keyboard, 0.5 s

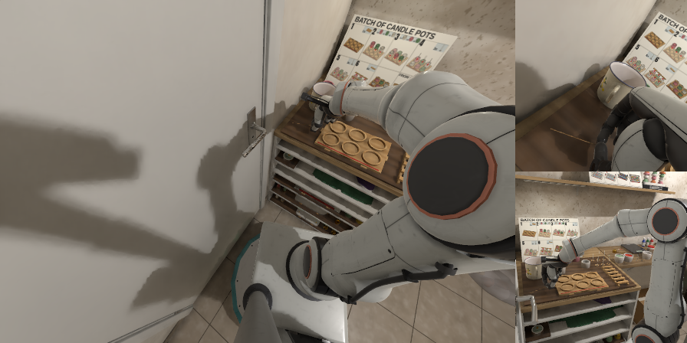R 246 549 564, -13 99 7, 38 -2 93, 0, tips 24 56 154, 27 75 156, 9 62 97, -14 57 87, -30 57 78. Camera 578, 0 86 51, 100 0 0

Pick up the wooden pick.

> d7 r83 w16 k4 q11 l17 thumb 0 -1 0 index -1 0 1 middle 0 1 -2 ring -1 2 -2 little -1 1 -2
